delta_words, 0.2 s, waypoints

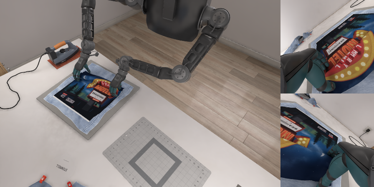R -408 959 966, -1 100 -2, -61 -2 -79, 96, tips 16 -6 125, 21 105 124, 3 107 126, -12 107 122. L -157 958 816, -1 100 -2, 61 2 79, 49, tips 16 -14 124, 21 -80 126, 4 -77 125, -12 -78 122. Base. Camera 986, 1 77 64, 100 -1 0

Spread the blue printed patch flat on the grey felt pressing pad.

R right 5 down 6 away 7 tipaway 0t498494498i500500500m500497500r500500500 L right 4 down 4 away 4 tipaway 0 open 11t498509500i499500500m500497500r500497500 B500500500
